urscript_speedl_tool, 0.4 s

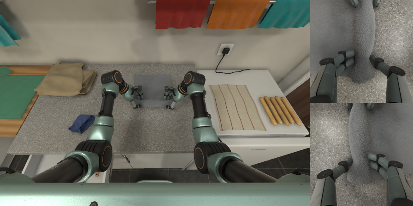R 69 657 446, -44 89 11, 1 -13 99, 38, tips 0 -29 146, 12 24 147, -12 28 147. L -84 657 450, 44 89 11, -1 13 -99, 36, tips 0 28 146, 12 -24 147, -12 -26 147. Base. Head 0 56. Camera 829, 0 83 56, 100 0 0

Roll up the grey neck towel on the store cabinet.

speedl(in_tool([0.000, 0.009, 0.000, 0.00, 0.00, 0.02]), a=5) # right
rq_move(209) # right
set_thumb([0.000, 0.014, 0.000]) # right
set_index([0.000, -0.016, 0.000]) # right
set_middle([0.000, -0.014, 0.000]) # right
speedl(in_tool([0.000, -0.008, -0.002, 0.00, 0.00, 0.00]), a=5) # left
rq_move(218) # left
set_thumb([0.000, -0.017, 0.000]) # left
set_index([0.000, 0.017, 0.000]) # left
set_middle([0.000, 0.016, 0.000]) # left
set_base([0.000, 0.000, 0.000])
set_head([0.00, 0.00])
